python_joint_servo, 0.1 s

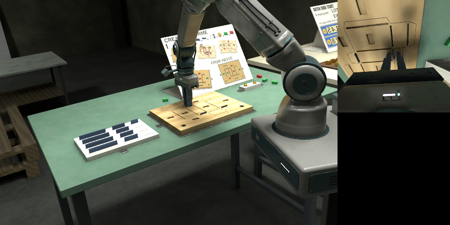R joints 23 37 -39 112 35 43 -104, 338 -378 36, 1 0 -100, 35 -94 0, 16. Torso joints 519. Base. Camera 554 857 517, -10 -92 -38, -98 15 -10
arm.servo_j([0.407, 0.648, -0.686, 1.955, 0.604, 0.752, -1.811])
arm.gripper.move(0.016)
torso.move(0.519)
base.move(0.000, 0.000, 0.000)

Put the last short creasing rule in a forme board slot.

arm.servo_j([0.366, 0.623, -0.709, 1.932, 0.570, 0.795, -1.757])
